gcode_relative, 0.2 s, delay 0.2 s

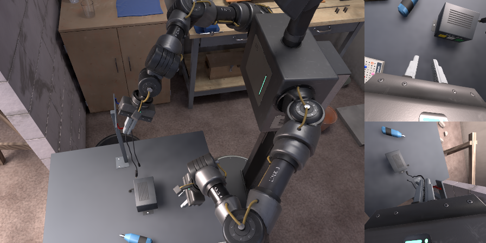R 613 164 1208, 44 22 -87, 90 -1 44, 2. L 424 336 966, 37 4 -93, 11 -99 1, 34. Camera 494 712 1975, -8 -60 -80, -100 9 3

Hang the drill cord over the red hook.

T1 G91 G1 X0.0 Y0.0 Z0.0 A0.0 B0.0 C0.0 S14.1
